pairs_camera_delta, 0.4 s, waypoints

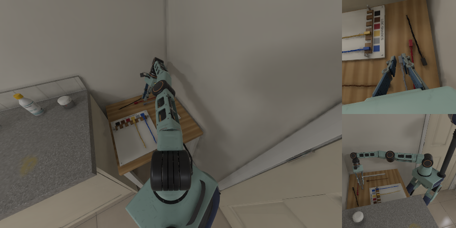R -213 -136 932, -43 80 43, -61 -60 52, 21. Base. Camera 691, 0 -65 -76

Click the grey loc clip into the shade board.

position x=-1 y=+4 z=+5 rotation rx=+0.1 ry=+0.2 rz=-0.1 | base forward=+0 left=+0 turn_left=+0.0
